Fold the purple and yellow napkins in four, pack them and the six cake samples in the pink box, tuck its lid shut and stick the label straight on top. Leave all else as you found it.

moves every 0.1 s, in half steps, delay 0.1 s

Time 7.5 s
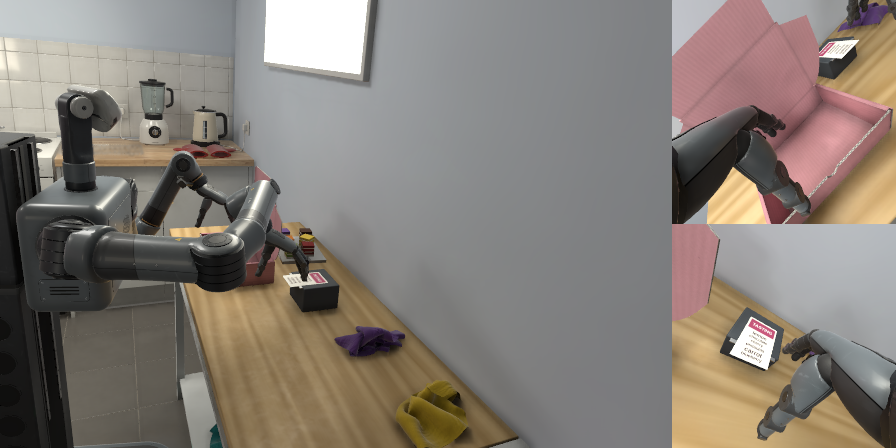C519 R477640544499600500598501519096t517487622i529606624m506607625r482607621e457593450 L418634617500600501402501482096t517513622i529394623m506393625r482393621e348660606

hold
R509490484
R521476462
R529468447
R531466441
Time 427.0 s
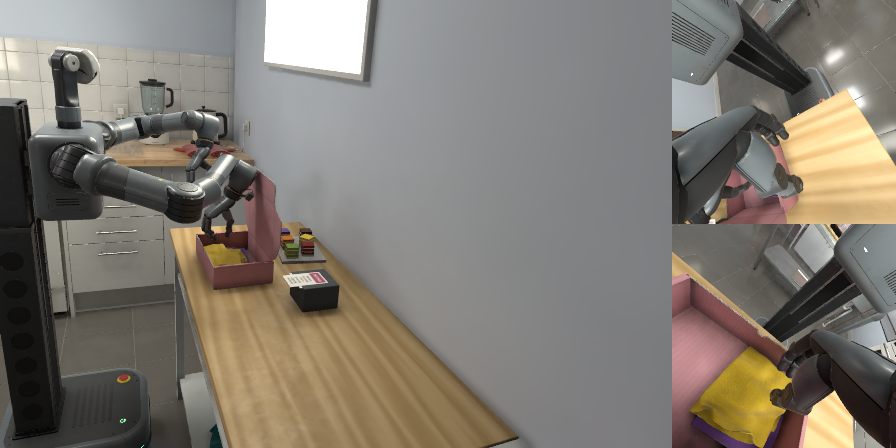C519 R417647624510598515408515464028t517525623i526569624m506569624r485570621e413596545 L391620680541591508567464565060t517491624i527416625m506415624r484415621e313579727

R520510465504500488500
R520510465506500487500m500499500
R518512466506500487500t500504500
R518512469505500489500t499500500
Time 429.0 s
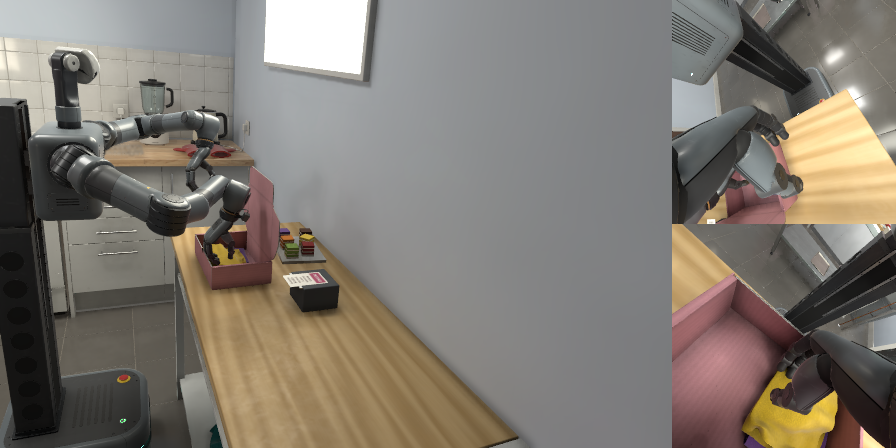C519 R422661609523595520411529466026t517525623i525568624m506567624r485569621e408599529 L391620680541591508567464565060t517491624i527416625m506415624r484415621e313579727

R487498494
R487498494
R486500493
R486500493
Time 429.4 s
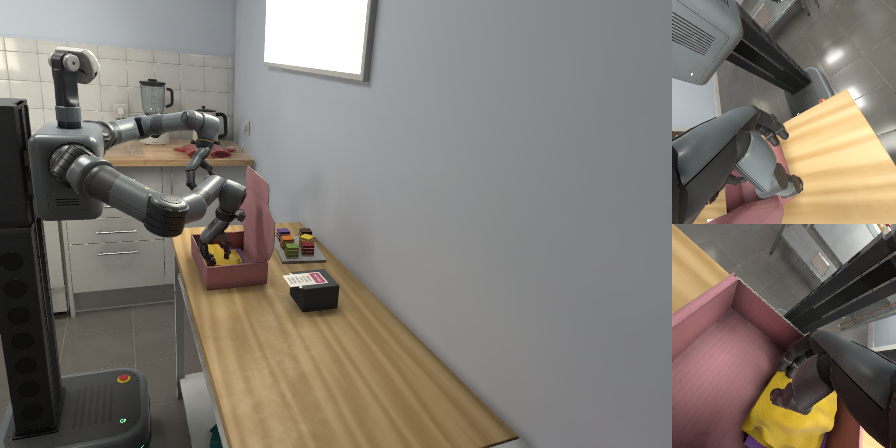C519 R420661608523595520411529466026t517525623i525568624m506568624r485569621e407599527 L391620680541591508567464565060t517491624i527416625m506415624r484415621e313579727

R487500494
hold
hold
hold
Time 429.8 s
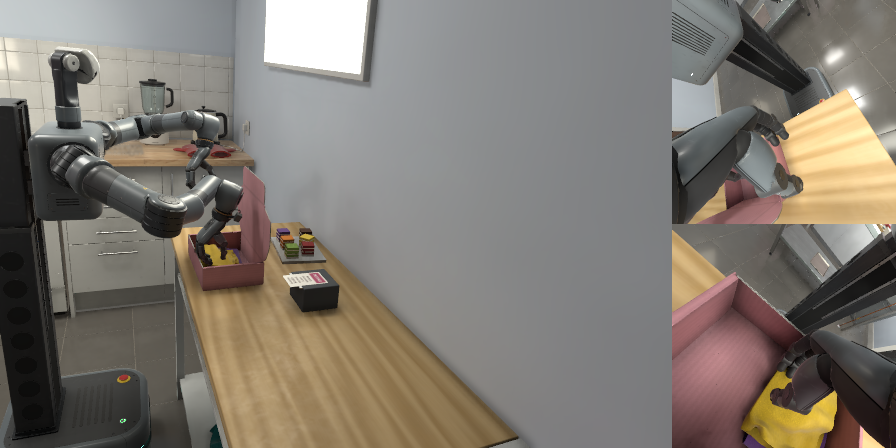C519 R417661607523595520411529466026t517525623i525568624m506568624r485569621e406599525 L391620680541591508567464565060t517491624i527416625m506415624r484415621e313579727

hold
R506492501 L506496506493492507500
R511484502e506486506 L509494511487484516500
R507472500501500497500 L513492513484482520500
R501462494502500496500 L513494516484482520500
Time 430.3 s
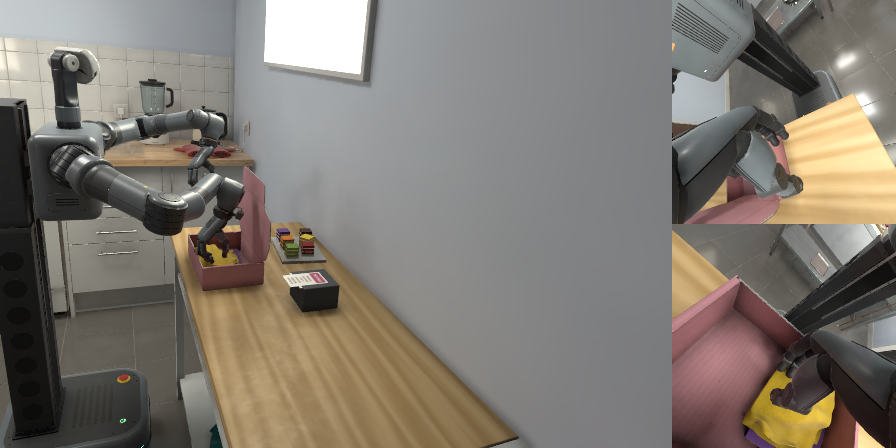C519 R419659607523595520411529466027t517525623i525568624m506568624r485569621e407598526 L392619681534594505564474572060t517491624i527416625m506415624r484415621e315580727

R496456491501500494500 L512494514485480517500
R494456492501500494500 L511492512485480517500
R494458494503500493500 L511492512485482517500
R498458489 L512494514485482517500
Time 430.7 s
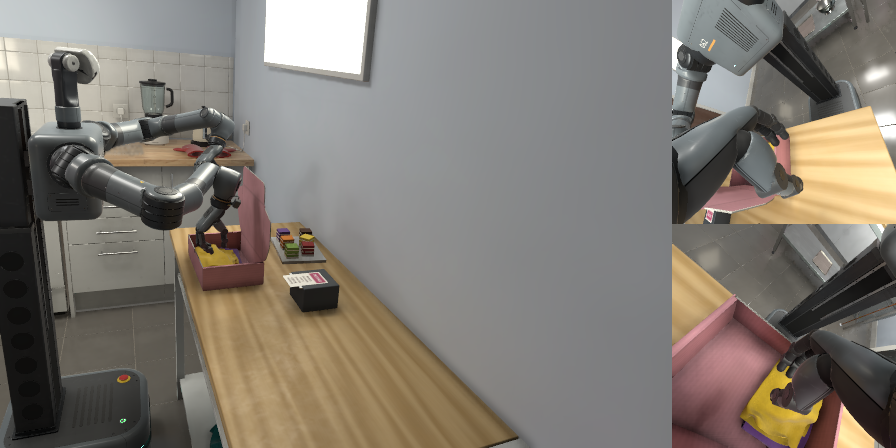C519 R418649606528594521412534466027t517525623i525568624m506568624r485569621e407594523 L394617684520598497555491583060t517491624i527416625m506415624r484415621e318581726

R498460468502504499500 L512494514485482517500
R499464448502506499500 L513494513485482517500
R499466438500506500500 L511494512486482519500
R500466435498506501500 L511494512486480519500t500499500m500501500r500501500
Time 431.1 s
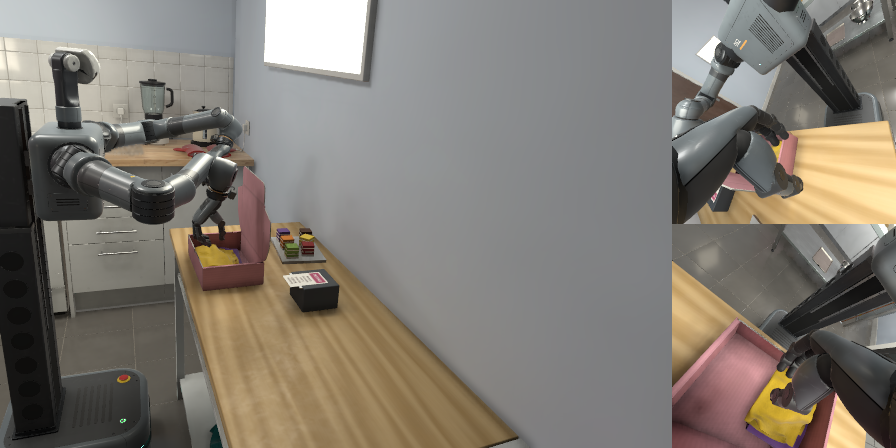C519 R418641598530593522412536469027t517525623i525568624m506568624r485569621e404588516 L396616686508599488543508590060t517491624i527416625m506415624r484415621e322583725

R501466437500506500500 L512494514485480517500
R499466438500506500500 L510494515485482517500
R499466438498506501500 L510494515483482518500
R501466437498508501500 L512496514485480517500e508502497
